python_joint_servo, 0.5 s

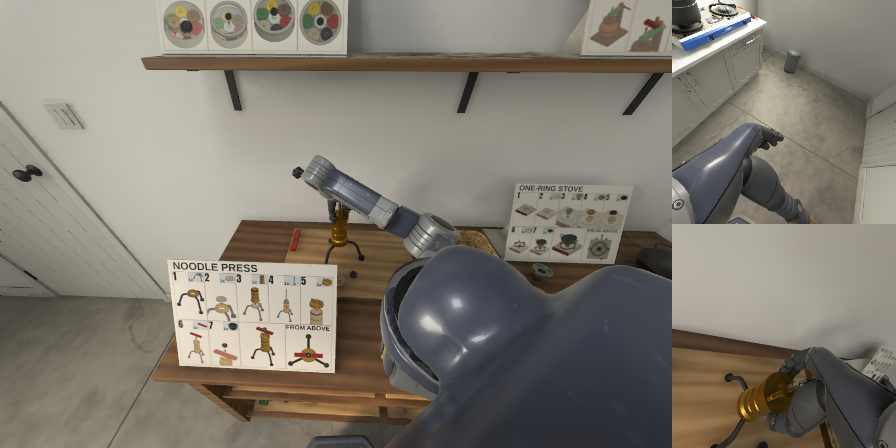R joints 65 72 -70 83 30 -106 83, 491 -505 224, 0 -1 -100, 15 -99 0, 55, tips 14 12 125, 24 82 126, 6 81 125, -10 43 56, -22 42 51. L joints 99 85 -41 110 81 -106 107, 365 458 433, 61 -37 -70, -10 -91 40, 96, tips 15 12 123, 21 -106 124, 4 -106 125, -13 -107 122, -28 -104 102. Torso joints 597. Base. Head -47 40. Camera 90 -62 688, 52 -56 -64, -73 -69 0
right.servo_j([1.130, 1.256, -1.225, 1.457, 0.525, -1.844, 1.447])
right.gripper.move(0.055)
right.move_thumb(0.014, 0.012, 0.125)
right.move_index(0.024, 0.082, 0.126)
right.move_middle(0.006, 0.081, 0.125)
right.move_ring(-0.010, 0.043, 0.056)
right.move_little(-0.022, 0.042, 0.051)
left.servo_j([1.726, 1.485, -0.712, 1.917, 1.417, -1.853, 1.866])
left.gripper.move(0.096)
left.move_thumb(0.015, 0.012, 0.123)
left.move_index(0.021, -0.106, 0.124)
left.move_middle(0.004, -0.106, 0.125)
left.move_ring(-0.013, -0.107, 0.122)
left.move_little(-0.028, -0.104, 0.102)
torso.move(0.597)
base.move(0.000, 0.000, 0.000)
head.move(-0.814, 0.700)

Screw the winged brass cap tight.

right.servo_j([1.330, 1.235, -1.246, 1.585, 0.684, -1.514, 0.931])
right.gripper.move(0.065)
right.move_thumb(0.014, 0.007, 0.125)
right.move_index(0.024, 0.086, 0.126)
right.move_middle(0.006, 0.086, 0.126)
right.move_ring(-0.010, 0.044, 0.055)
right.move_little(-0.021, 0.041, 0.051)
left.servo_j([1.727, 1.484, -0.711, 1.918, 1.418, -1.853, 1.865])
head.move(-0.813, 0.700)
